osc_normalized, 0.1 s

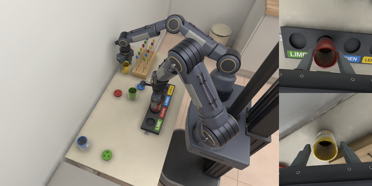R 654 -222 64, 0 0 -100, -42 -91 0, 70. L 360 18 103, 0 0 -100, 0 -100 0, 53. Base. Camera 252 635 1023, 19 -56 -80, -94 -35 2

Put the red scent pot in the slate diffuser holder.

[0.000, 0.000, 0.000, 0.000, 0.000, 0.000, -0.27, 0.004, -0.001, -0.043, 0.000, 0.000, 0.000, 0.11, 0.000, 0.000, 0.000]
